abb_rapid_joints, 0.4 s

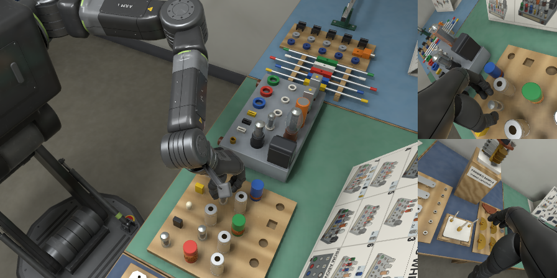R joints 115 75 -91 117 -104 84 -128, 444 -353 248, 0 0 -100, 98 -19 0, 96, tips 15 -12 123, 21 106 124, 4 106 125, -13 107 122, -28 104 102. L joints 96 21 -105 82 72 -97 129, 545 153 59, -4 -8 -100, -36 -93 9, 30, tips 15 -24 125, 24 -69 125, 7 -70 125, -10 -40 66, -21 -39 59. Torso joints 305. Base. Camera 773 -259 807, -35 54 -77, 84 54 -1
T_ROB_R: MoveAbsJ [115.1,74.6,-90.5,116.5,-104.1,84.2,-127.5], vmax, fine, tool0;
T_ROB_R: g_MoveTo 96.0;
T_ROB_R: Set_thumb [14.9,-12.0,123.1];
T_ROB_R: Set_index [21.1,105.6,124.2];
T_ROB_R: Set_middle [3.9,106.2,125.3];
T_ROB_R: Set_ring [-12.6,106.7,121.6];
T_ROB_R: Set_little [-28.2,104.4,102.2];
T_ROB_L: MoveAbsJ [96.3,20.9,-105.5,81.6,71.7,-97.3,129.4], vmax, fine, tool0;
T_ROB_L: g_MoveTo 30.4;
T_ROB_L: Set_thumb [14.9,-23.9,124.6];
T_ROB_L: Set_index [23.7,-69.0,125.1];
T_ROB_L: Set_middle [6.6,-69.6,124.9];
T_ROB_L: Set_ring [-9.9,-40.1,65.8];
T_ROB_L: Set_little [-21.5,-39.3,59.3];
Set_torso [305.4];
Set_base [0.0,0.0,0.0];

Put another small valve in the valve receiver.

T_ROB_R: MoveAbsJ [115.1,74.7,-90.5,116.6,-104.1,84.2,-127.5], vmax, fine, tool0;
T_ROB_L: MoveAbsJ [94.2,20.5,-106.0,80.7,70.2,-95.9,130.0], vmax, fine, tool0;
T_ROB_L: g_MoveTo 30.7;
T_ROB_L: Set_thumb [15.0,-24.0,124.6];
T_ROB_L: Set_index [23.6,-69.1,125.1];
T_ROB_L: Set_middle [6.5,-69.7,124.9];
T_ROB_L: Set_ring [-10.0,-40.3,65.5];
T_ROB_L: Set_little [-21.3,-39.4,59.3];
